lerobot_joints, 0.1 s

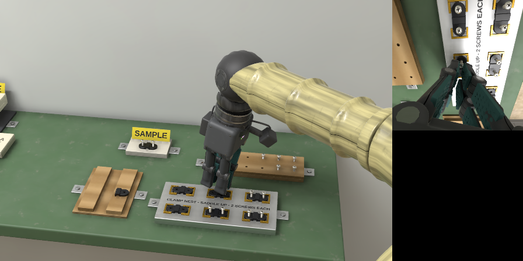R joints 103 28 74 86 -73 -73 -31, 837 -27 847, 1 17 -99, -100 9 1, 7. Torso joints 497. Camera -6 -358 1533, 77 34 -54, 41 -91 0
{"j1.pos": 102.7, "j2.pos": 28.3, "j3.pos": 74.4, "j4.pos": 86.1, "j5.pos": -72.7, "j6.pos": -73.2, "j7.pos": -30.8, "grip.pos": 6, "t1.pos": 496.5}

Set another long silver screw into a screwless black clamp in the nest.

{"j1.pos": 105.0, "j2.pos": 28.2, "j3.pos": 71.1, "j4.pos": 87.6, "j5.pos": -74.7, "j6.pos": -69.5, "j7.pos": -5.5, "grip.pos": 6, "t1.pos": 496.1}
